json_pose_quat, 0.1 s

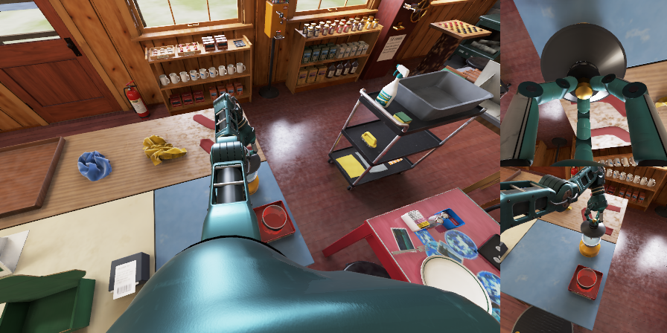R 605 -158 1079, 0 0 -100, 68 73 0, 20, tips 0 -18 151, 16 9 151, -16 9 152. Camera 100 -23 1710, 55 -18 -81, -31 -95 0
{"arm": {"position": [0.605, -0.158, 1.079], "rotation": [0.001, 0.365, 0.931, 0.000], "gripper": 0.020, "thumb": [0.000, -0.018, 0.151], "index": [0.016, 0.009, 0.151], "middle": [-0.016, 0.009, 0.152]}}

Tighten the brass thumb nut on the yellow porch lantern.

{"arm": {"position": [0.605, -0.158, 1.082], "rotation": [0.001, 0.294, 0.956, 0.000], "gripper": 0.021, "thumb": [0.000, -0.019, 0.151], "index": [0.017, 0.010, 0.151]}}
